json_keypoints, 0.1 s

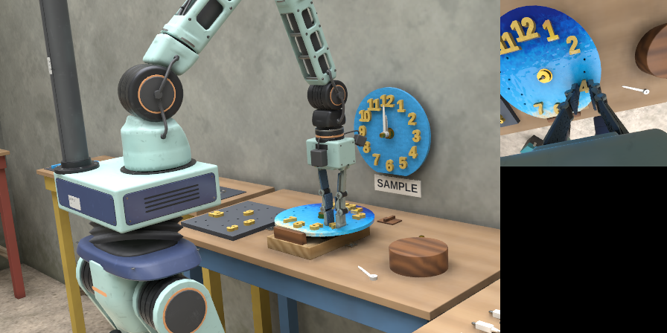R 421 -87 80, 0 -1 -100, 7 -100 1, 21. Base. Camera -623 -1126 535, 60 77 -21, 77 -63 -8
{"arm": {"points": [421.1, -85.6, 200.1, 419.2, -65.9, 79.9, 422.1, -107.3, 80.2]}, "base": [0.0, 0.0, 0.000]}

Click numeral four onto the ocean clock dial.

{"arm": {"points": [421.1, -81.6, 187.1, 419.6, -72.1, 67.0, 421.0, -92.2, 67.1]}, "base": [-0.1, 0.0, 0.000]}
